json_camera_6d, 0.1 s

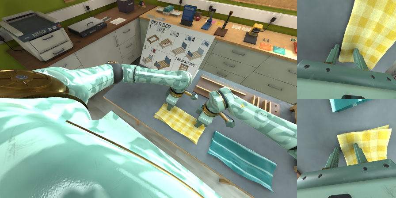R 266 120 557, -1 57 82, -59 66 -47, 40. L 131 39 611, -3 57 82, -57 67 -48, 40. Base. Head 37 56. Camera 544, 0 -56 -83
{"right": {"position": [0.266, 0.120, 0.557], "rotation": [0.808, 0.489, -0.329, -0.589, 0.657, -0.470], "gripper": 0.040}, "left": {"position": [0.131, 0.039, 0.611], "rotation": [0.821, 0.480, -0.308, -0.570, 0.666, -0.482], "gripper": 0.040}, "base": [0.000, 0.000, 0.000], "head": [0.649, 0.981]}

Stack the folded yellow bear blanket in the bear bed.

{"right": {"position": [0.265, 0.123, 0.560], "rotation": [0.808, 0.489, -0.329, -0.589, 0.657, -0.470], "gripper": 0.040}, "left": {"position": [0.131, 0.041, 0.614], "rotation": [0.821, 0.480, -0.308, -0.570, 0.666, -0.481], "gripper": 0.040}, "base": [0.000, 0.000, 0.000], "head": [0.649, 0.981]}
